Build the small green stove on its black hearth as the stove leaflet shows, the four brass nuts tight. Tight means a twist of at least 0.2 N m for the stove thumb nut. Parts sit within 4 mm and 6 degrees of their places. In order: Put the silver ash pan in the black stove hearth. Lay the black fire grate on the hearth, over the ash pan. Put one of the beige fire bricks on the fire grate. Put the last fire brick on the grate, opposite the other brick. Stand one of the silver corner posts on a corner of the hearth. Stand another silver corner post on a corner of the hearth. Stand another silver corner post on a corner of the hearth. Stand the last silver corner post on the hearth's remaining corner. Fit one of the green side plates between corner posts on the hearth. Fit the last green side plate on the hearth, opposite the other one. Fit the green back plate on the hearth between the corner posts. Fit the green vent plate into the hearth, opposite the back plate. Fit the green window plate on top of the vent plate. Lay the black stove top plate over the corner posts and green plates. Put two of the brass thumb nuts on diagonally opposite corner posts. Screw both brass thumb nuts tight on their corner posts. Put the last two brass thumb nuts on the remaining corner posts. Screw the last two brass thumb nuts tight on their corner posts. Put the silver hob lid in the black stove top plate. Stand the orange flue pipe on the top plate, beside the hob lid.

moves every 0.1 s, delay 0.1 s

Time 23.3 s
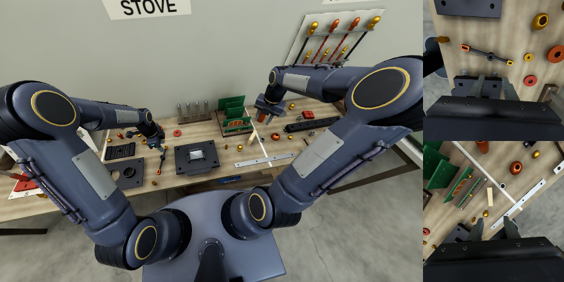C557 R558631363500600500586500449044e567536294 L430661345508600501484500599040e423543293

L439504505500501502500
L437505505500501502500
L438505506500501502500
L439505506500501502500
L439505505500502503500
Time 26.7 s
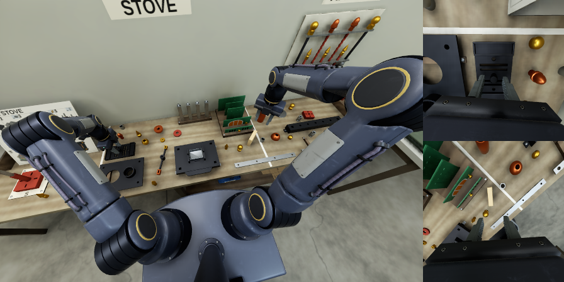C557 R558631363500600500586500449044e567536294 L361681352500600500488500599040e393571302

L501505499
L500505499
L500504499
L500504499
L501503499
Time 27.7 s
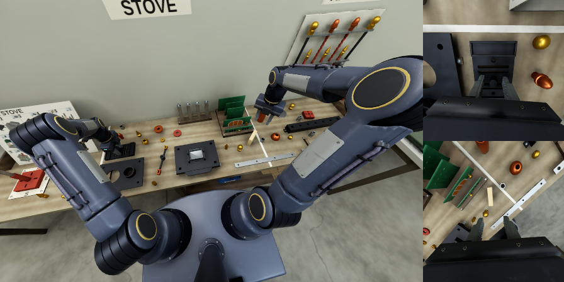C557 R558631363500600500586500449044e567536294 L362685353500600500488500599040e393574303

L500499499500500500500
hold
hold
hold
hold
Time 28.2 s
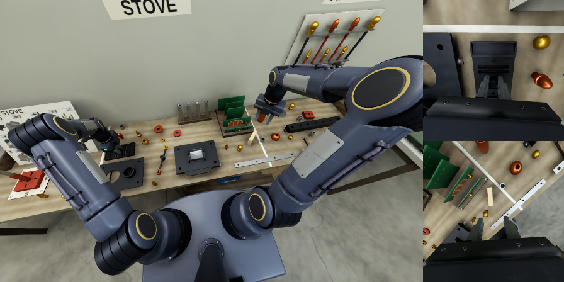C557 R558631363500600500586500449044e567536294 L361685353500600500488500599018e392574303

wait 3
L501491499
L501482499
L500465500
L501451499
L505447499e507473484
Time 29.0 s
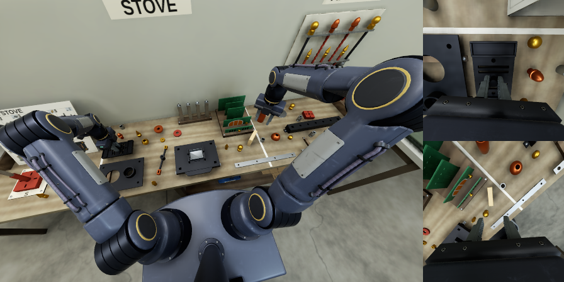C557 R558631363500600500586500449044e568536294 L362676352500600500488500599017e394570301

L511451499
L519455498
L528459497
L540466495
L550473494
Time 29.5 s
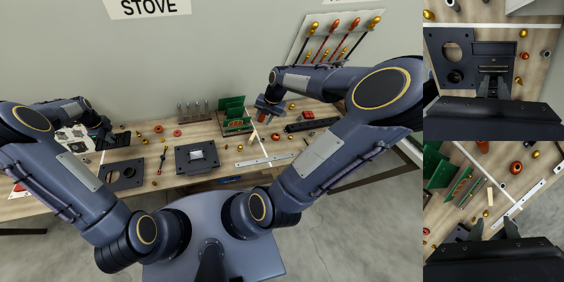C557 R558631363500600500586500449044e567536294 L372653351500600500488500599017e401554292

L557481493500501500500
L558489493
L559495493
L562497493
L561498492
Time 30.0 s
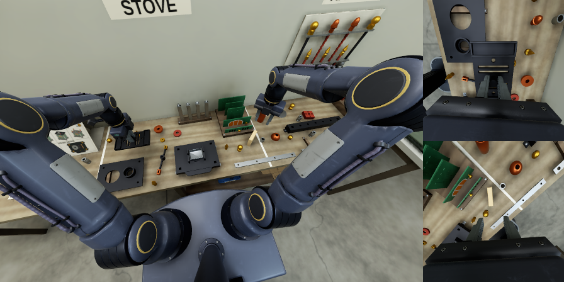C557 R558631363500600500586500449044e567536294 L406647347500600500489500599017e415541285

L560498493
L561499493
L559499493
L559499492
L561499492e522499506
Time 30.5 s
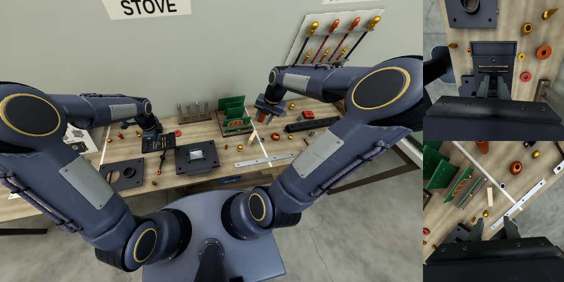C557 R558631363500600500586500449044e567536294 L436648344500600500489500599017e425538285

L561499493
L558500493
L556504493
L548509494
L535515496
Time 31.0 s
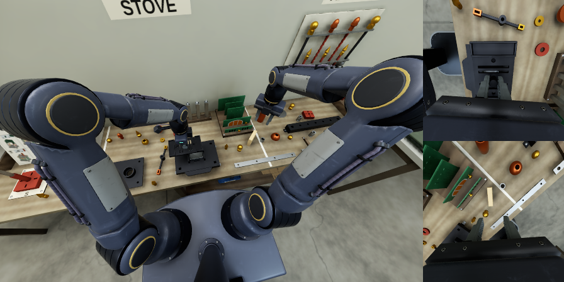C557 R558631363500600500586500449044e567536294 L467651341500600500489500599017e439538289

L524520497
L511518498
L502512499
L499504499
hold
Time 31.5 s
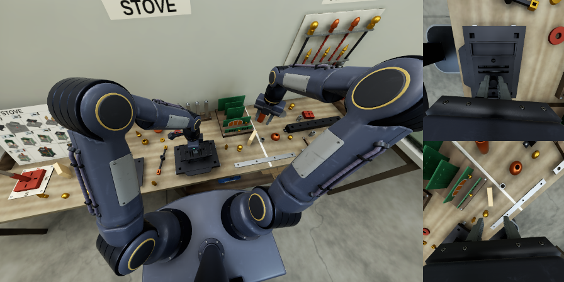C557 R558631363500600500586500449044e567536294 L476661340500600500489500599017e449543296

hold
hold
L499497499
hold
hold
hold
hold
L499497499
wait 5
L499498499500501500500
L498500500
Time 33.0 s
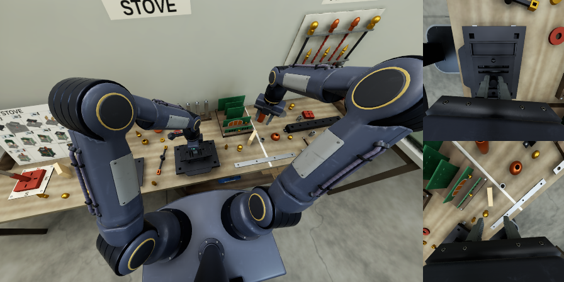C557 R558631363500600500586500449044e567536294 L476661340500600500489500599017e449543296

L499502500500501501500
L499502500
L500502499
L499501499
L499502499
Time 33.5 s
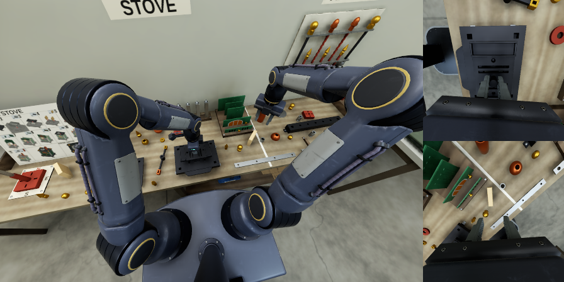C557 R558631363500600500586500449044e567536294 L476663340499600500491500600017e450544297

L499502499
L499502499
L500502499
L500501499
L499500499
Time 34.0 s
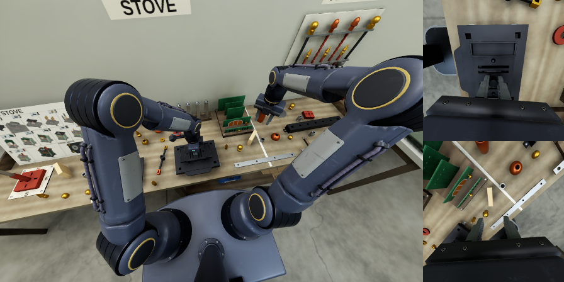C557 R558631363500600500586500449044e567536294 L476666340499600500490500600017e451546299

L499499499
hold
hold
L500500499500500500519
hold
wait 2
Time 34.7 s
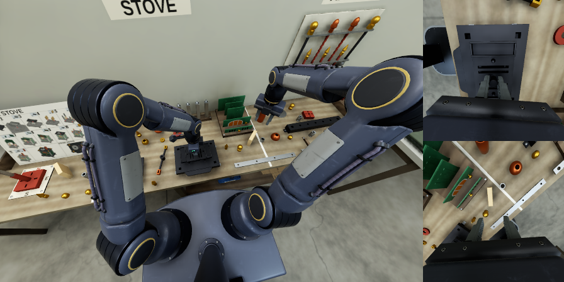C557 R558631363500600500586500449044e567536294 L476667340499600500490500600019e451546300

L499500498
hold
hold
hold
R500505504 L499491499
R501511510 L496482499500500500508
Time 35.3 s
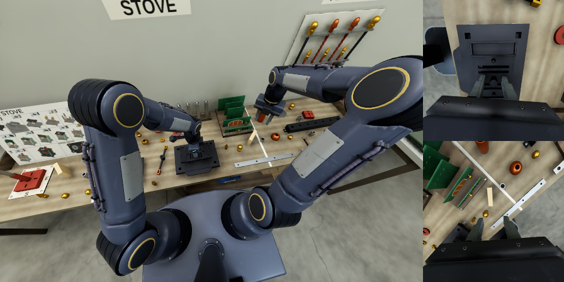C557 R558631363500600500586500449044e567536294 L476667340499600500490500600036e451546300

R502515512 L485475498500502500500
R502519511 L470474495500504500500
R500528508 L454481493500506500500e462488482
R500538505 L443489492500508500500
R500543503 L437495492500508500500
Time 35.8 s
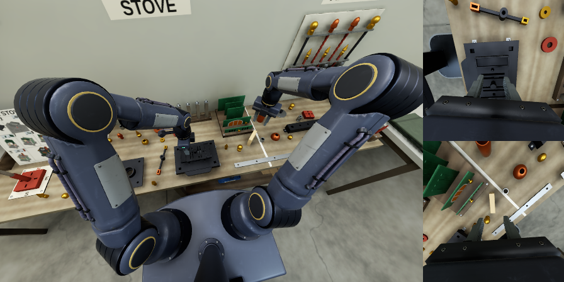C557 R559642369500600500586500449044e566540304 L464656339499600500496500600044e439540292

R500542501 L437499492500508500500
R500540500 L437500491500509500500
R500536499 L437501491500509500500
R499525499 L438501492500508500500
R500515499 L436501492500509500500
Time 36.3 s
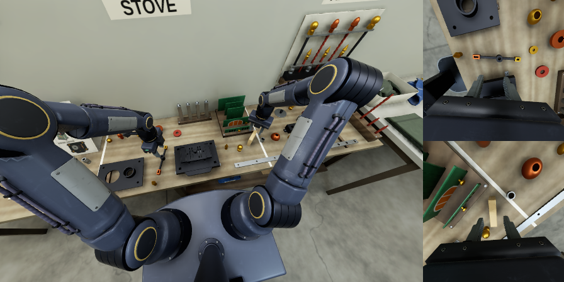C557 R559664370500600499586500449044e565548317 L430655335500600500512500599044e420538283

R500506499 L437500492500509500500
L438500492500508501500
L438501492500509501500
L436501492500509500500
L438501492500509500500
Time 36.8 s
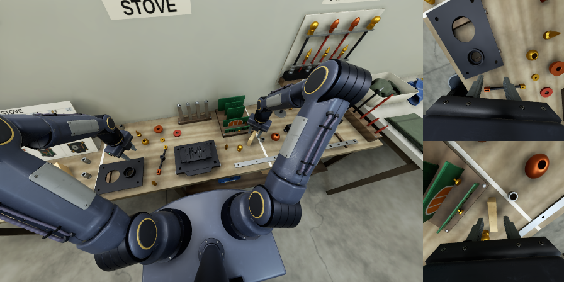C557 R559669370500600500586500449044e565550320 L391656330500600500530500595044e404542276

L439501491500509501500
L437501491500509501500
L437500492500509500500
L436500492500509500500e473521500
L438501492501508500500e473524500
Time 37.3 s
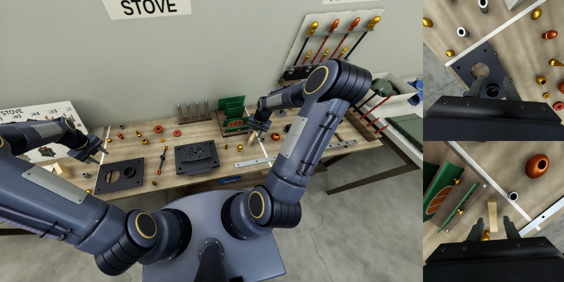C557 R559669370500600500586500449044e565550320 L361657327500600500544500590044e395549276

L438501492501508501500e474526502
L438500492500509501500e473530504
L438500492500509500500
L438502492500509500500
L443505493500508501500
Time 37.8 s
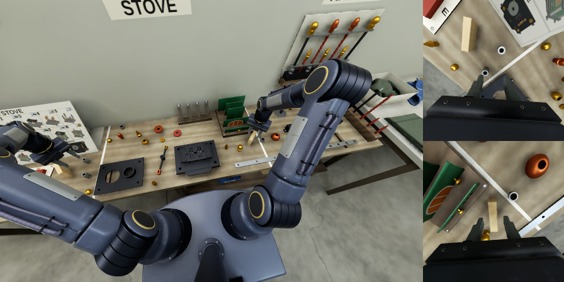C557 R559669370500600500586500449044e565550320 L326658323501600500558499582044e380565277

L450507495501507501500
L461513496501505501500
L471521496500503501500
L483521498500502501500
L494516499
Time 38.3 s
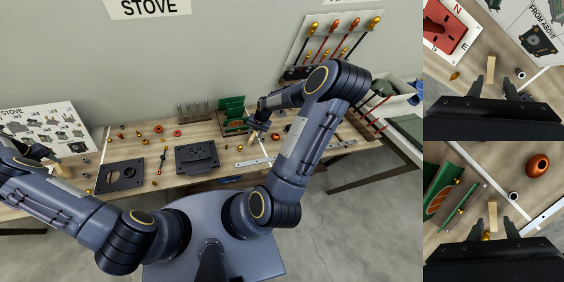C557 R559669370500600500586500449044e566550320 L302665320502600500567499575044e369593282

L499507499
hold
L501499500500500501500
hold
hold
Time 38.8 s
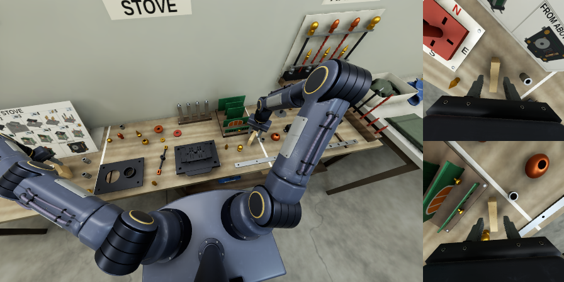C557 R559669370500600500586500449044e566550320 L300670320501600500567499574044e368599282

hold
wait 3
R502500500 L502498499
hold
hold
hold
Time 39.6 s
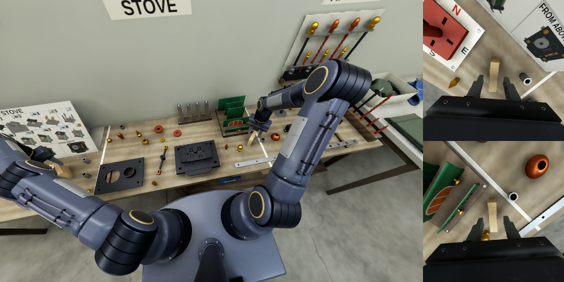C557 R560669370500600500586500449044e566550320 L300669320500600500567500574044e368598282

R501500499
R501501499 L502500499
R501503499500501500500 L502502499
R501504500 L502503499500499501500
R501505500500501500500 L502505499
R501505499 L502504499
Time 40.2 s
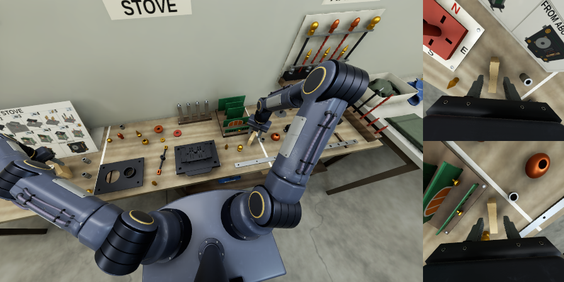C557 R560670370500600500585500448044e566551321 L301671320500600500567500574044e368597282

R501504499501502500500 L501505498
R501504500 L501505498500499500500
R500505500 L501505499
R500505499 L501504500
R501505499 L501504499
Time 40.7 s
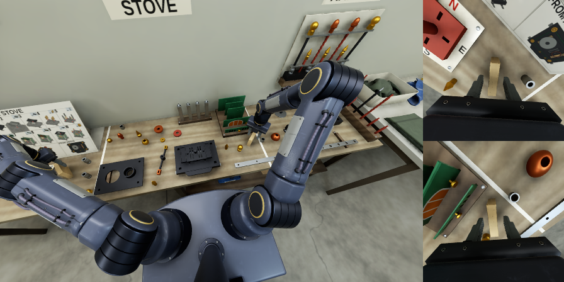C557 R560673370500600500584500446044e565552322 L301674319500600500566500575044e368598282

R501505499 L501504499
R501505500 L501504499
R501505500 L501504499
R501504499 L501503499
R501503499
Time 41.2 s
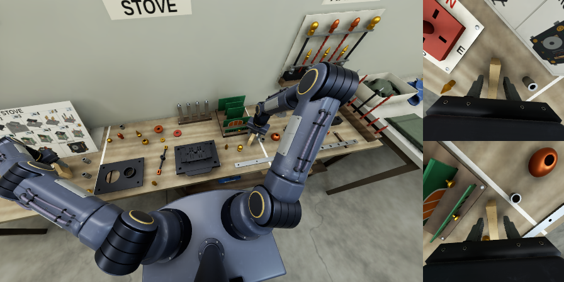C557 R560676370500600500584500446044e565554324 L301677319500600500566500575044e368599282

R501503499
hold
hold
R500499500500500500460 L501499499501500500460
R500499500500500500460 L501499499501500500460
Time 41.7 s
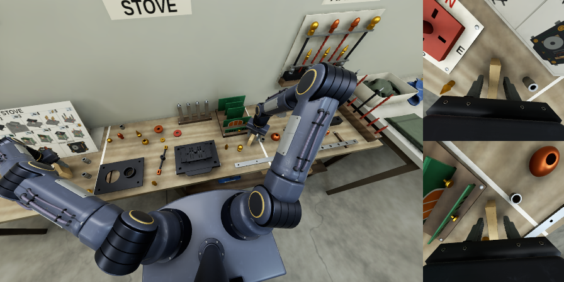C557 R560677370500600500584500446044e565555325 L301677319500600500566500575044e368600282

R501499499500500500460 L501498499500500500460
R501500499 L502498500
R501500499500500500465 L502499500500500500464
hold
hold
